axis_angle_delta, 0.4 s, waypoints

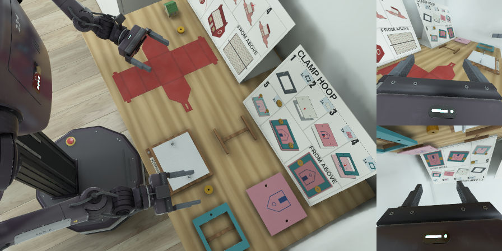R 446 -249 132, 98 6 -17, -5 100 6, 76. L 399 219 112, 79 -61 -8, -61 -79 3, 110. Base. Camera 381 -424 1134, 8 34 -94, 99 -16 2

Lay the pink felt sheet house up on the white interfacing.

right position: 3.7 -0.6 -0.3; rotation: -1.00 0.00 0.02 28.1; gripper: 8.7
left position: 0.0 0.0 0.0; rotation: 0.35 -0.93 -0.10 0.1
